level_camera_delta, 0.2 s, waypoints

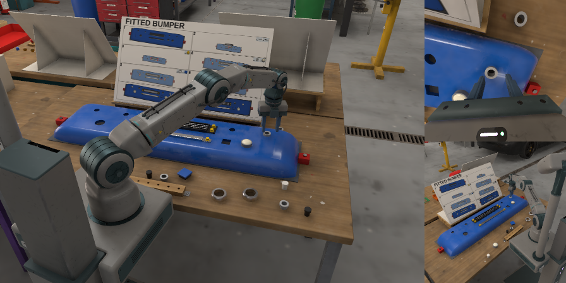R 242 789 1222, 0 100 -1, 100 0 5, 46. Base. Camera 890, 0 57 82, 100 0 0

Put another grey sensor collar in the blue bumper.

R501497498500482500500 B500500500
